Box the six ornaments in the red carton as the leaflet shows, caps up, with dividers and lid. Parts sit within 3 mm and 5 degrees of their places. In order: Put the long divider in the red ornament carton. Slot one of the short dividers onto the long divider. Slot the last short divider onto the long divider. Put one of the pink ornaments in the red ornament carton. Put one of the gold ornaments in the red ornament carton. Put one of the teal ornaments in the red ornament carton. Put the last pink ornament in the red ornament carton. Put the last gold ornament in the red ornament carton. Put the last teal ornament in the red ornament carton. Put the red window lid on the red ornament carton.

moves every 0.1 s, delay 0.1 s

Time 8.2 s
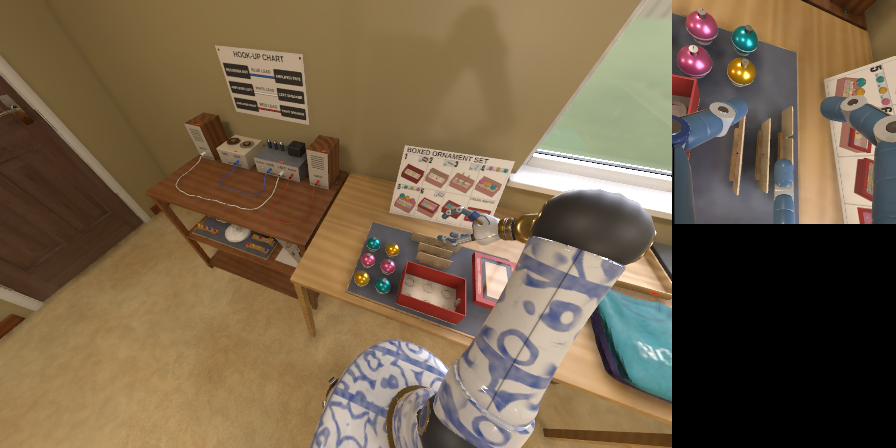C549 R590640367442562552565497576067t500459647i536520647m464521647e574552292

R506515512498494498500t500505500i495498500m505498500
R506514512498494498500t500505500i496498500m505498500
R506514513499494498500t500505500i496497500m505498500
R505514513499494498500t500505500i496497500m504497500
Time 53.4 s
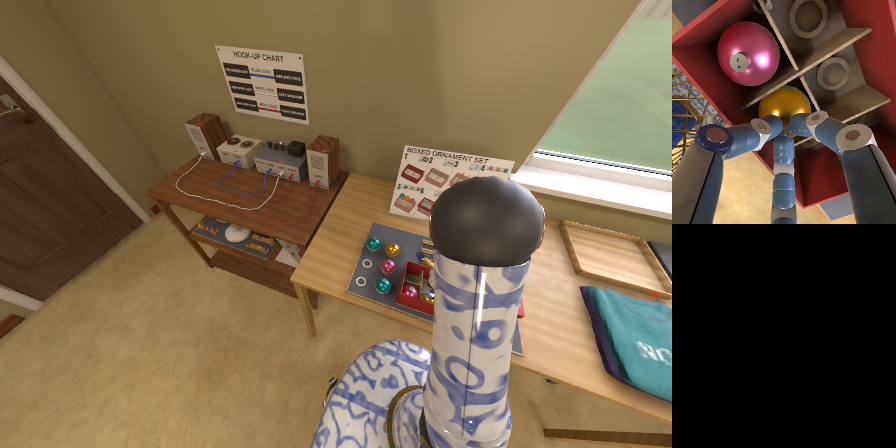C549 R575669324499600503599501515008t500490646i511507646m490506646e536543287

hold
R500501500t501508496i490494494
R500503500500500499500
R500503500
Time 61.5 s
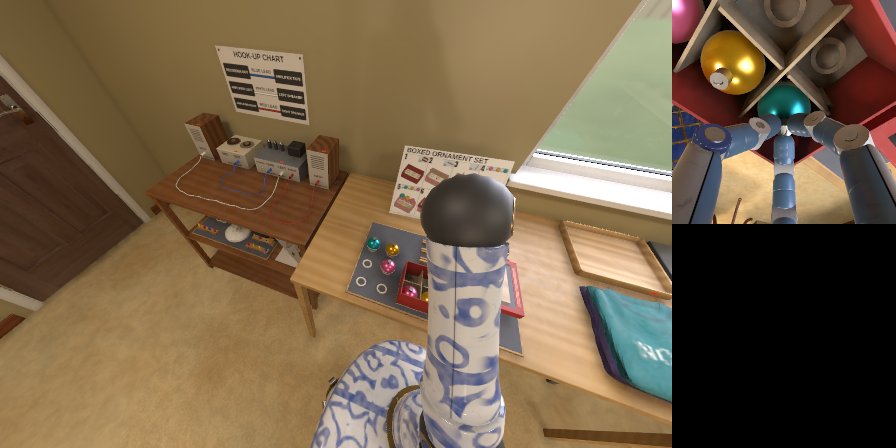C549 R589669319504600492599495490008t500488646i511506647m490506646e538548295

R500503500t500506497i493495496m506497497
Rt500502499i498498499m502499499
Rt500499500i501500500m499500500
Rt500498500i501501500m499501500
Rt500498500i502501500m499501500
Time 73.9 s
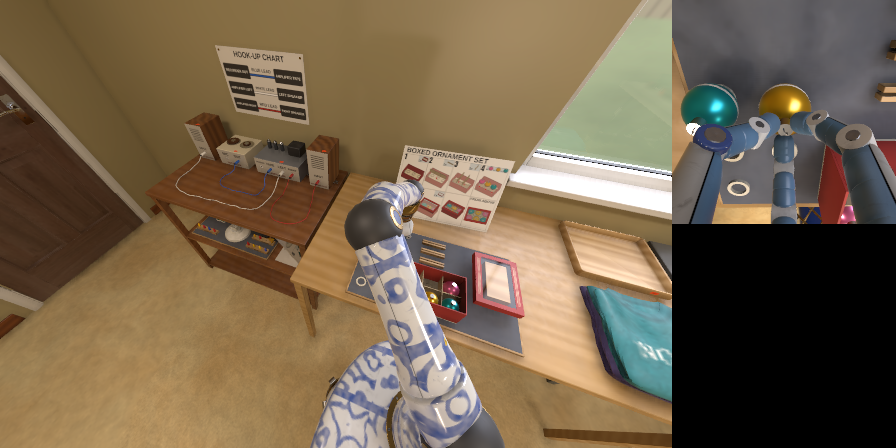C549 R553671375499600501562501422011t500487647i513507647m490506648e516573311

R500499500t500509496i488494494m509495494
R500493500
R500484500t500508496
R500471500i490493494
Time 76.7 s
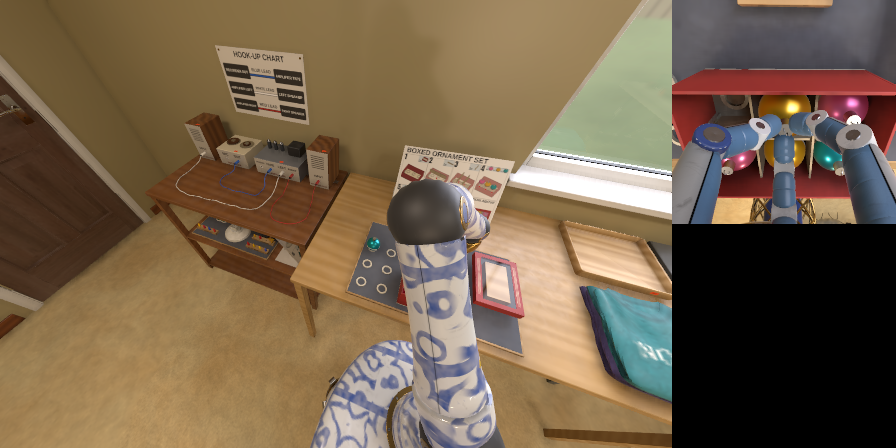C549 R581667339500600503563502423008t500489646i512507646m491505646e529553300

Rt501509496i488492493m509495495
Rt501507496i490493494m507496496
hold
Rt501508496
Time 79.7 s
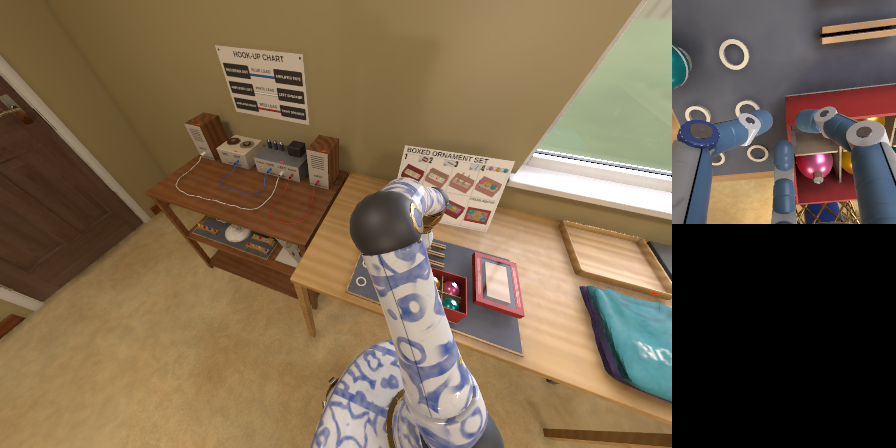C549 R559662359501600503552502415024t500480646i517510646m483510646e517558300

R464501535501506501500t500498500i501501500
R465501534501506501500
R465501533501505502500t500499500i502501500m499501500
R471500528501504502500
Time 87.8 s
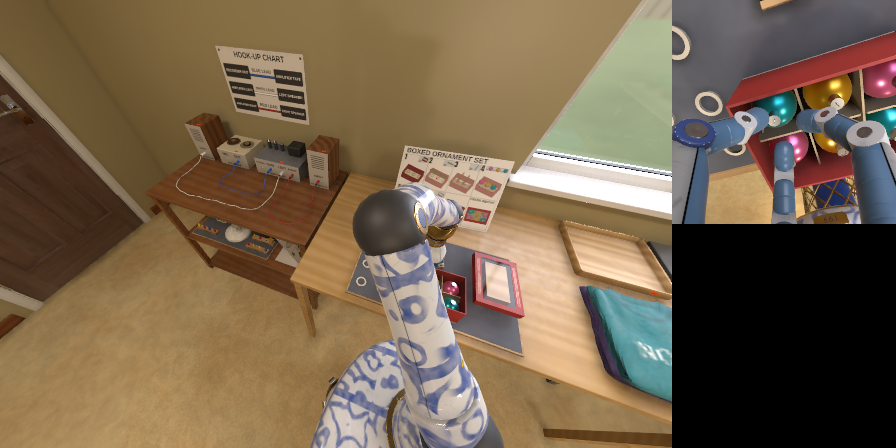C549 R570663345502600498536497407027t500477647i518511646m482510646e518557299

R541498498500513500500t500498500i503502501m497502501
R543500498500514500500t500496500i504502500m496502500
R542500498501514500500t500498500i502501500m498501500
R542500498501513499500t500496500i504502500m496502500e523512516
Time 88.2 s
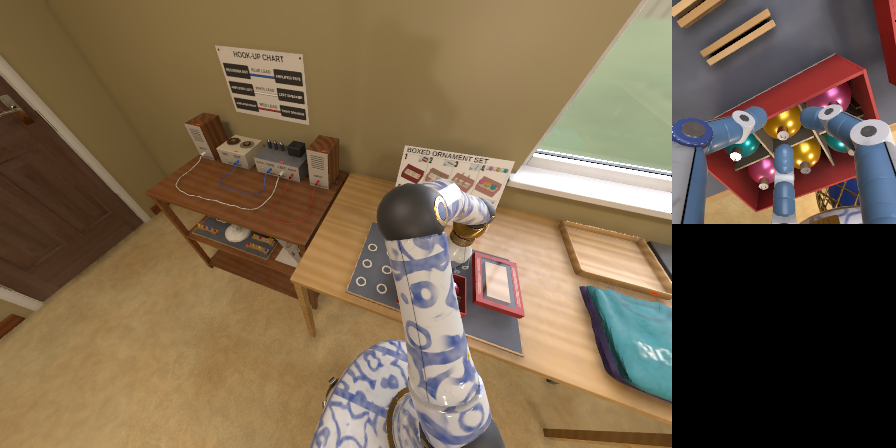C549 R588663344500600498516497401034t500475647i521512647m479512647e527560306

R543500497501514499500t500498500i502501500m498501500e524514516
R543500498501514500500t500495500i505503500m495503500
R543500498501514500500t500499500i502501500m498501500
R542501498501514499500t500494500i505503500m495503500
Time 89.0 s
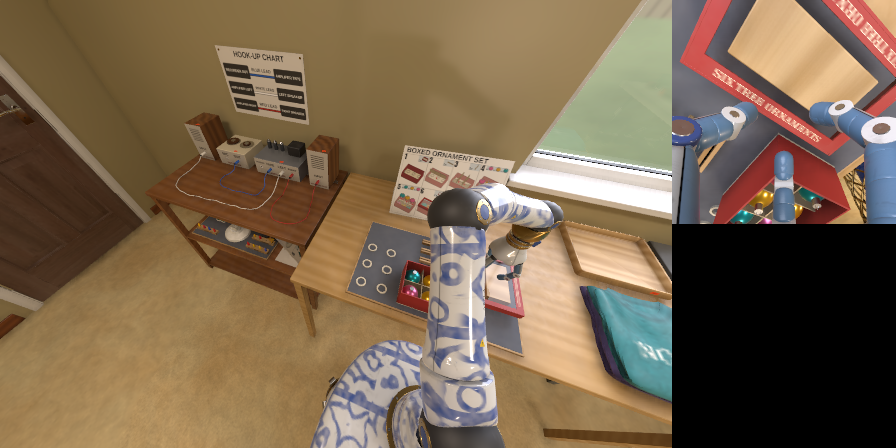C549 R627663342500600499474499404052t500466647i529517647m471517647e553571317

R527500499501508500500m497502500
R514500499501504500500
hold
R499499500500500499500
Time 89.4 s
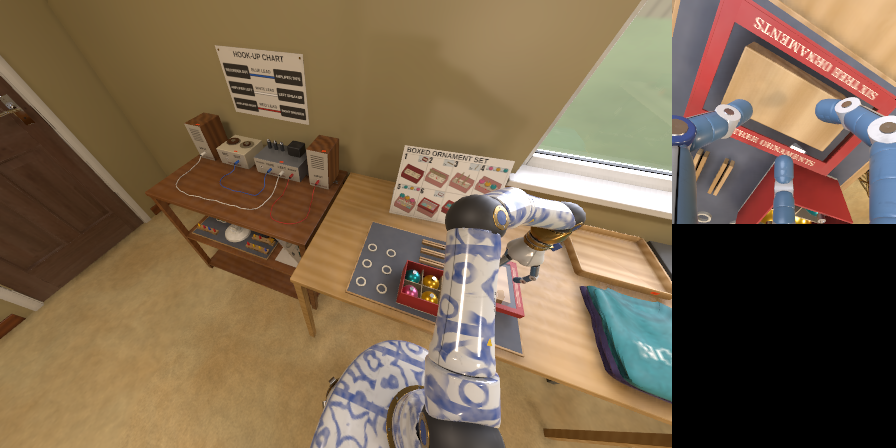C549 R636663342499600500463500407059t500462647i533519647m467519647e563576317

hold
Rt500499500
Rt500489501i510506501m490506501
R500500500t500464500i531518500m469518500
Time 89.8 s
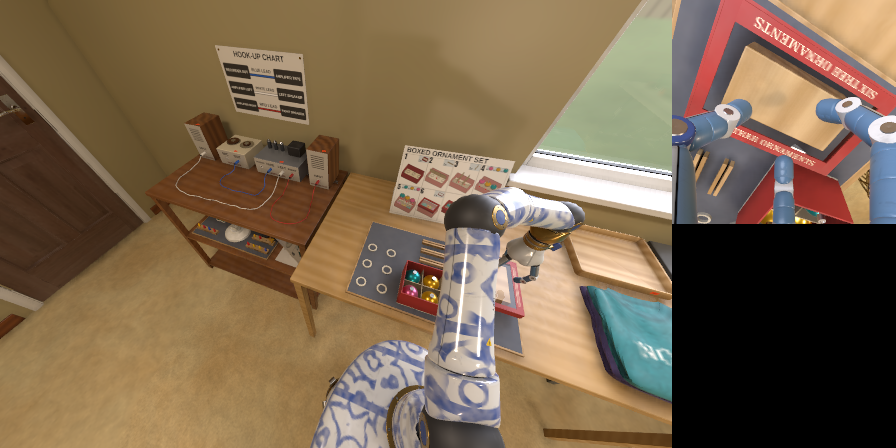C549 R636663342500600500464500407061t500462647i533519647m467519647e562576318

Rt500443489i550529490m450529490
Rt500443479i551529481m449529481
Rt500463480i536521480m464521480
Rt500483488
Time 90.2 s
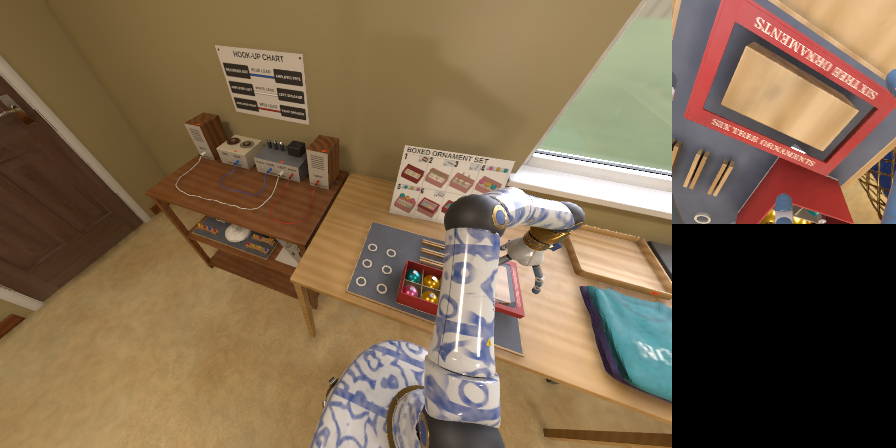C549 R636663342500600500464500407142t500402636i584548638m416548638e562576318

Rm493504494
Rt500492493i502501498
Rt500498497
R500501500i499500501m501500501
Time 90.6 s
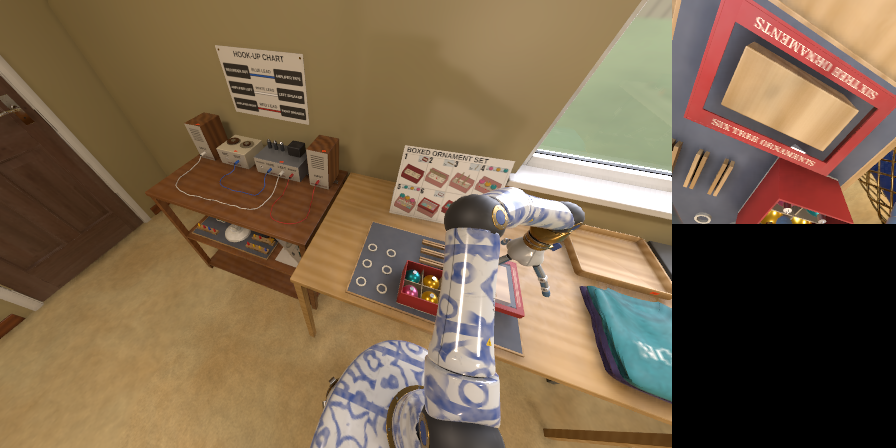C549 R636663342500600500464500407142t500391627i596555628m405555629e562576318

R501507500t500503502i496498504m504498504e500507504
R501515501t500502502i498499502m502499502
R500519502t500502502i498499502m502499502
R500520500t500503502i497498502m503498502
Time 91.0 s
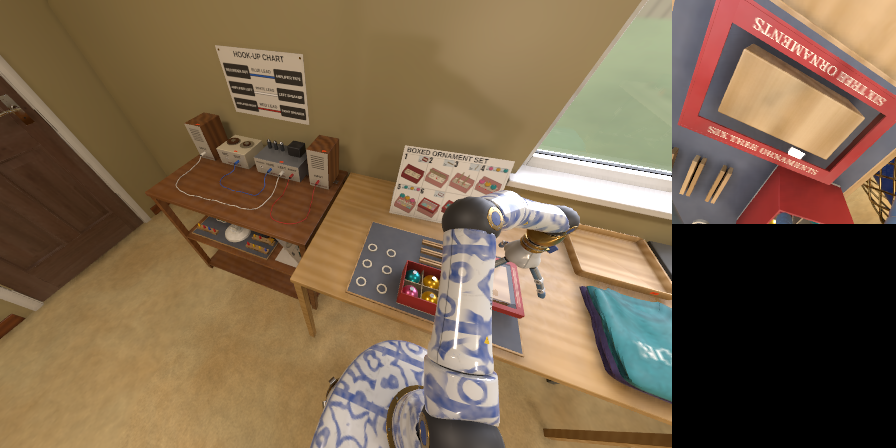C549 R636668342500600500464500407142t500393629i593554631m407554631e563578319

R500519501t500500499i501500499m499500499
R500519501t500503502i498499501m502499501
R500519501t500501502i500500499m500500499
R501516501t500507507i494496504m506496504
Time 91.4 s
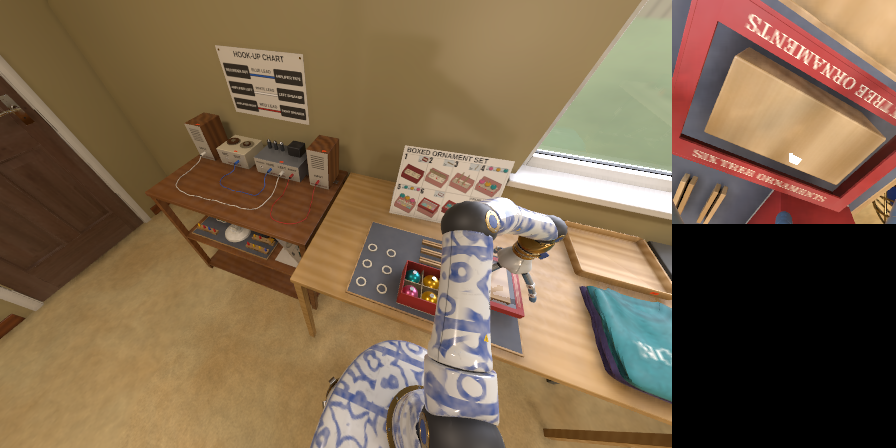C549 R636677342500600499463499407142t500395630i592553632m408553632e564582320

R500509501t500511509i490494507m510494507
Rt500513510i489494508m511494508
Rt500513508i491495507m509495507
Rt500512508i490494508m510494508
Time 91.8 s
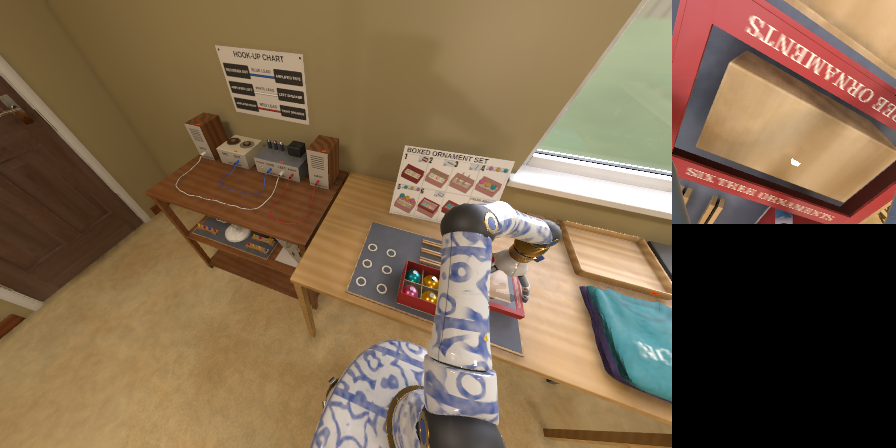C549 R636680343500600500463500407142t500407640i582547639m418547639e565585321

Rt500498498i490494507m510494507
Rt500498498i499499500m501499500
R500501499t500503500i496498501m504498501
Ri493497503m507497503
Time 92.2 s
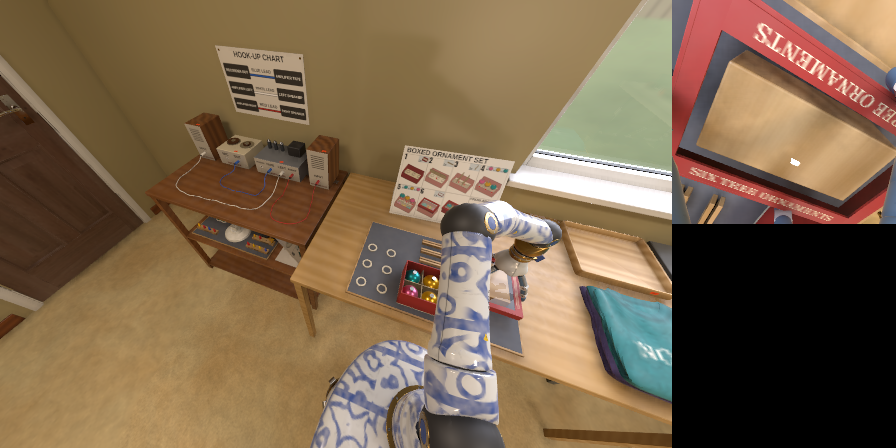C549 R636680343500600500463500407142t500409641i579544642m421544642e565585321

Rt500505502
Rt500503502
R500499500
R500493500m507497503
R500485500
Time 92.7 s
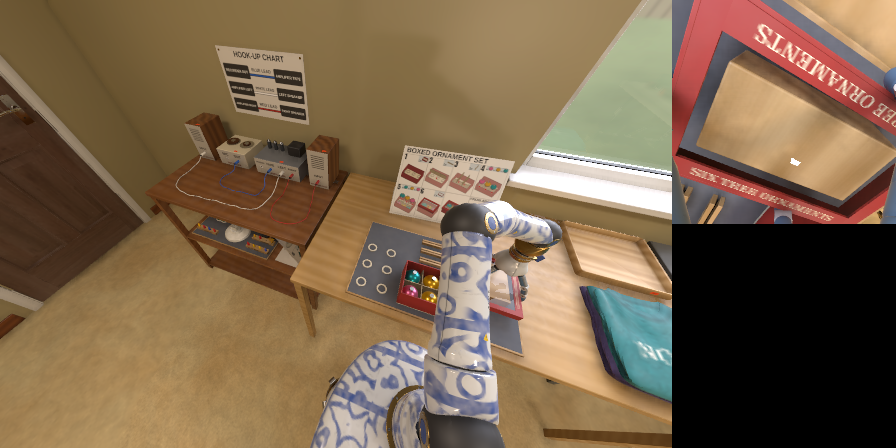C549 R636679343500600500463500407142t500411642i578544642m423544642e565584321

R500472500m506498503
R499463499500499500500
R491466498500494500500
R483475497500488501500e483482494
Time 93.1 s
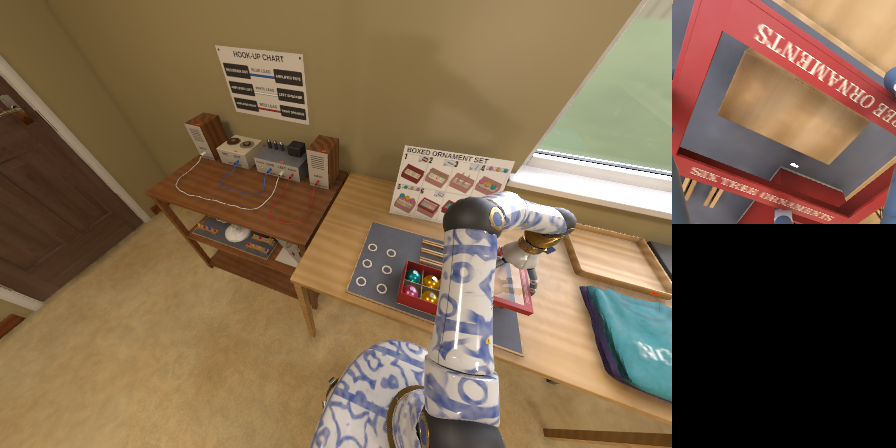C549 R636667343500600500465500406142t500411642i578544642m423544643e563578319

R479487496500485501500e482486495
R477497497499484501500e482486494
R476500496499483500500e483487494
R475500496499482500500
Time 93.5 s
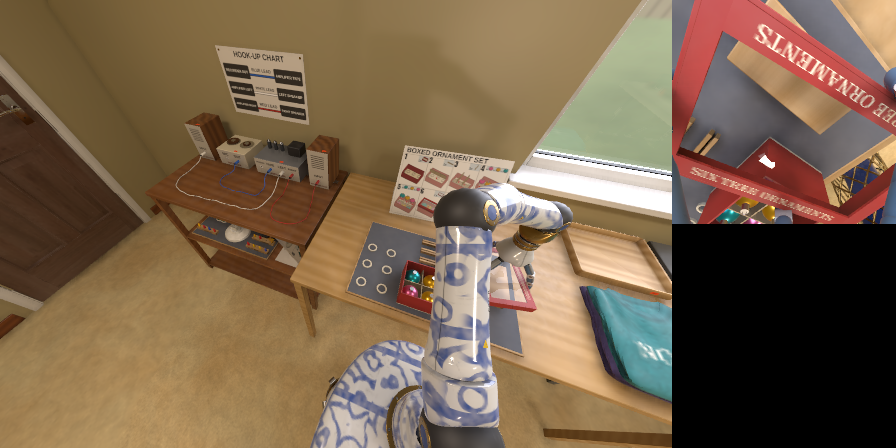C549 R626662341500600500488500401142t500411642i578544642m423544643e555571316

R475500496499483501500
R476501497500483501500
R476501497500483500500
R476500496500483500500
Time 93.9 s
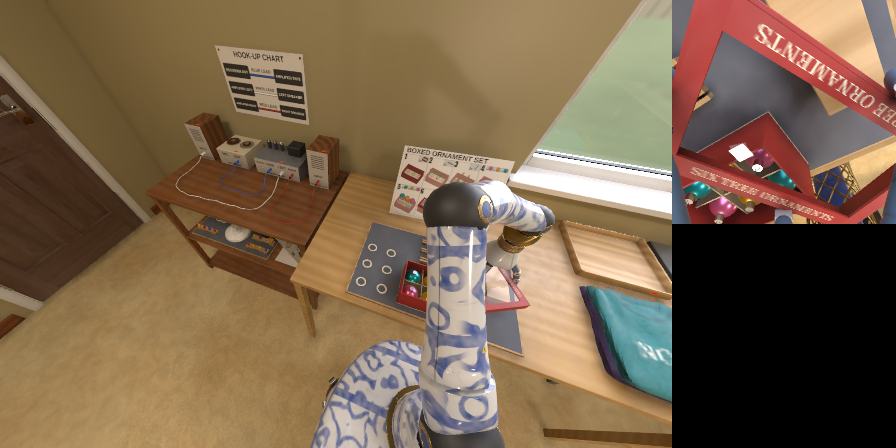C549 R615662339500600500516500401142t500411642i578544642m423544643e548565312

R476500496499483501500
R476500496499483501500
R475500497500483500500
R476500497500483500500
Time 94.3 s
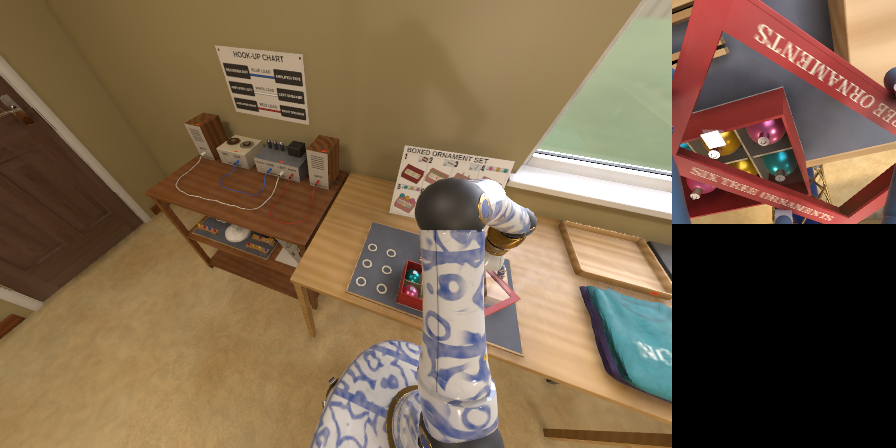C549 R604662338500600500541500409142t500411642i578544642m423544643e542559307

R476500496499483501500
R476500496499483501500e488492489
R476500497500483500500
R476501497500483500500
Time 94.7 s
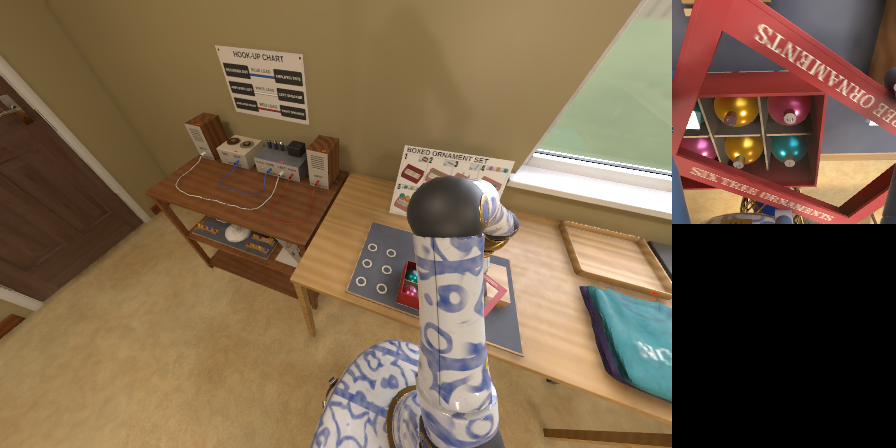C549 R593662336500600500564500423142t500411642i578544642m423544643e536554302

R476501496499483501500
R476500496499483501500
R476500497500483500500i493497503
R476500497500483500500
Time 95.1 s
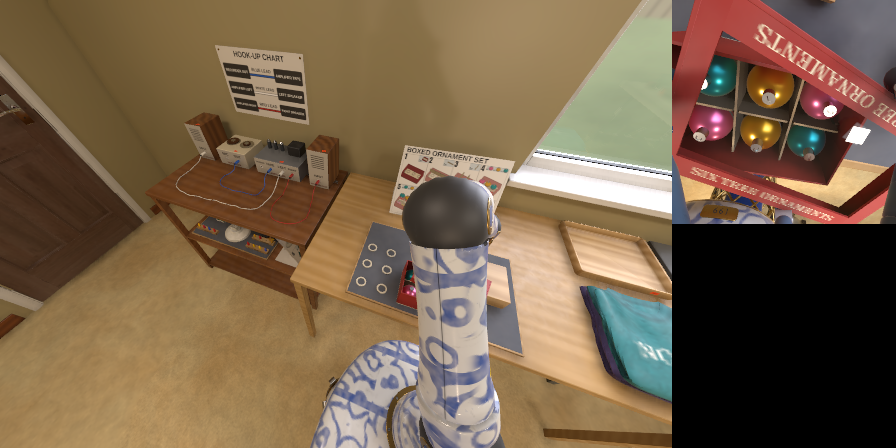C549 R583662334500600500582500443142t500411642i578544642m423544643e532549296

R477500496500483500500
R480500497500485501500
R488500498499492501500
hold
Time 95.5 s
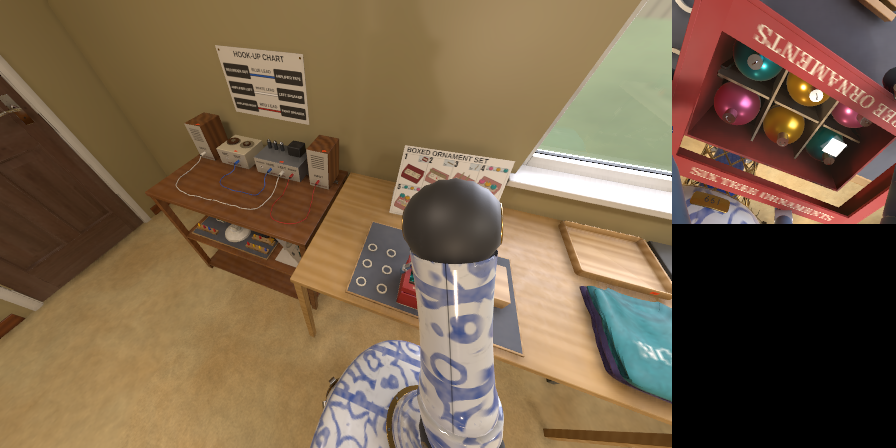C549 R573662333500600501593500463142t500411642i577543642m423544643e530546290

R500500500500500500500
hold
hold
R502499498505499502500
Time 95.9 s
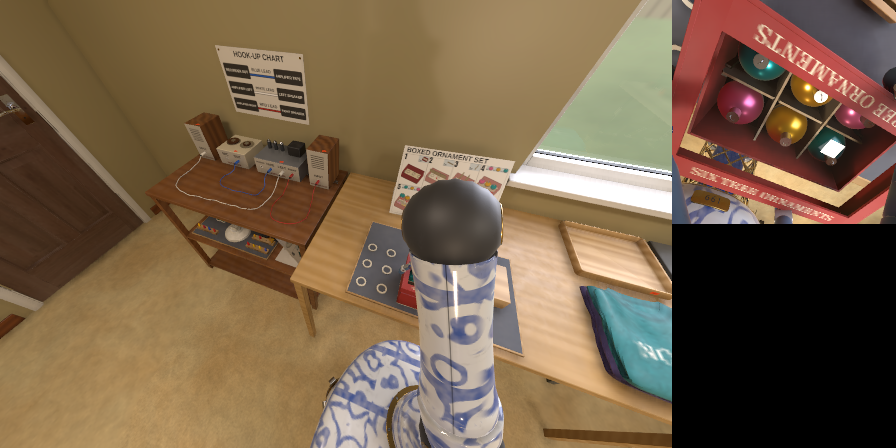C549 R573663333500600500593500464142t500411642i577543642m423544643e530545289

R504499497510498505500
R504502497m506497503
R501507500502500501500
R498506503
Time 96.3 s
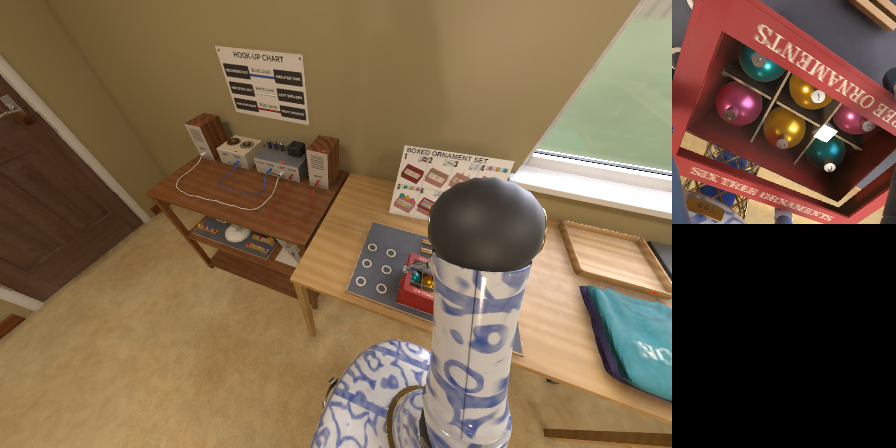C549 R574663333496599509594507466142t500411642i577543642m423544643e535543286

R499503504
R499507503498500499500
R499512502496500498500
R499513501495499497500
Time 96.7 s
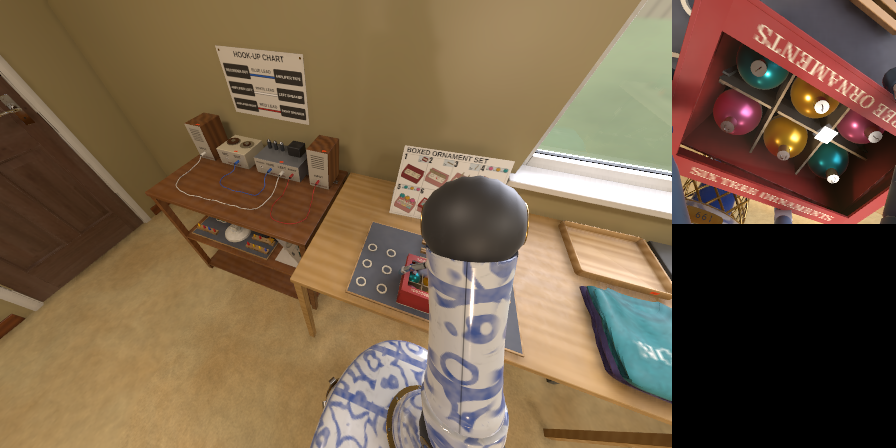C549 R573667334497600507594506465142t500411642i577543642m423543643e535545289

R500512500495500497500t500502501i494498503m506497503
R500509500497500498500
R501505501499500499500
R500502500m506497503
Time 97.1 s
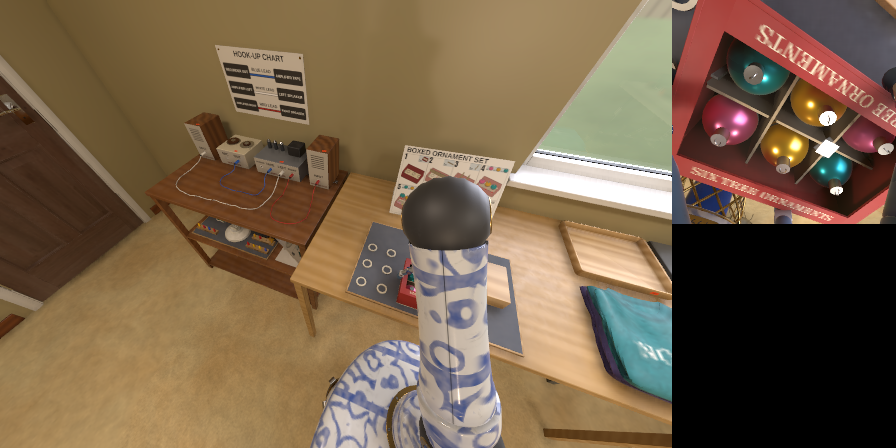C549 R573671334500600501594500466142t500411642i577543642m423543643e532549295

R500501500
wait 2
Rt500501500i495498502m504498502
Ri498499501m501499501
Rt500499500i501500500m499500500
Rt500498499i501501499m499501499
Rt500498499i501501499m499501499
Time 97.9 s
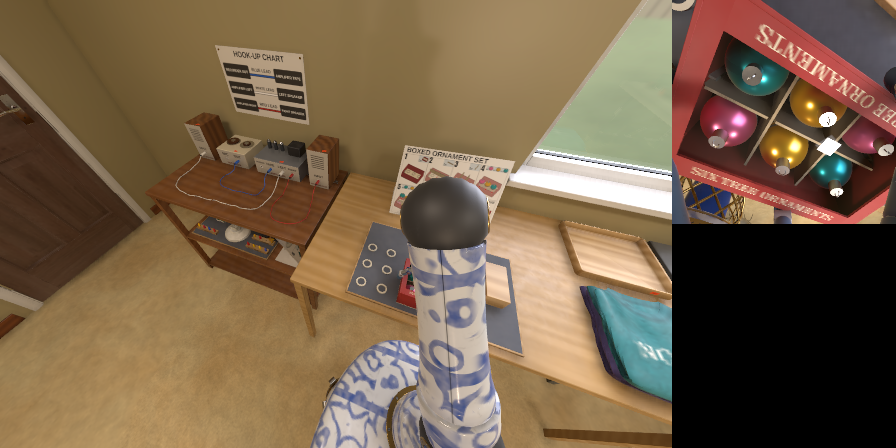C549 R573672334501600501594500466142t500410642i579544642m421544642e532549296

Rt500497498i502502498m499501498
Rt500494496i505504496m495503496
Rt500492494i508506494m493505494
Ri506504495
Rt500496497
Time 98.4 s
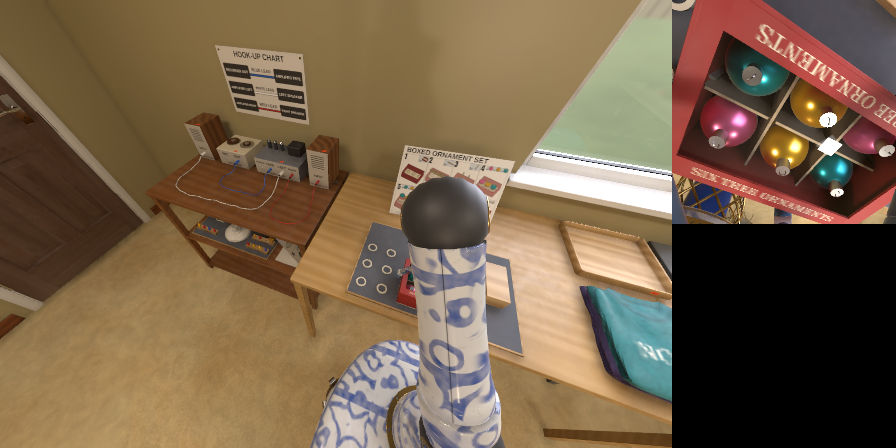C549 R573672334500600501594500466142t500403637i584548637m416547637e532549296

hold
Rm499501499
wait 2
R500490500
R500479500
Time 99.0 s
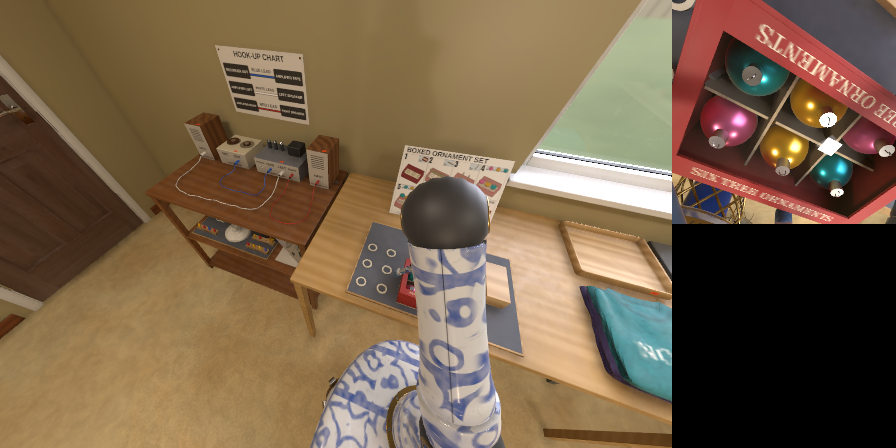C549 R573671334500600501594500466142t500400635i586549635m413549635e532549296

R500474501503500499500e494488481
R500473503506500498500e496485476
R500474506509500496500
R501476507513500495500
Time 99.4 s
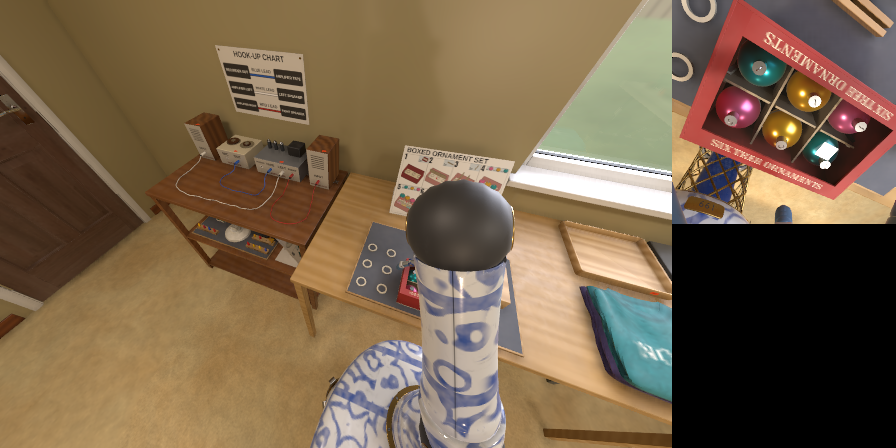C549 R574660335502600508594500466142t500400635i587549635m413550635e530544287

R501478508515500495500
R500478508515500494500
R500478508515500494500
R500478508515500495500
